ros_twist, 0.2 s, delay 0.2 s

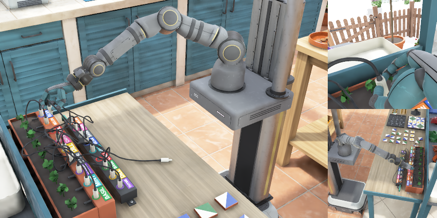R 744 -97 165, 56 55 -62, 73 -69 4, 2, tips 15 29 90, 15 49 92, 6 38 53. Base. Camera 954 982 841, -44 -72 -54, -85 52 0

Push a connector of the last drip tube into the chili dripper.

twist: {linear: {x: -0.001, y: 0.001, z: -0.049}, angular: {x: 0.02, y: -0.02, z: 0.01}}
gripper: {position: 0.000}
thumb: {thumb_x: -0.004, thumb_y: -0.031, thumb_z: 0.022}
index: {index_x: -0.005, index_y: 0.025, index_z: 0.022}
middle: {middle_x: 0.002, middle_y: 0.003, middle_z: -0.006}
cmd_vel: {linear: {x: 0.000, y: 0.000}, angular: {z: 0.00}}
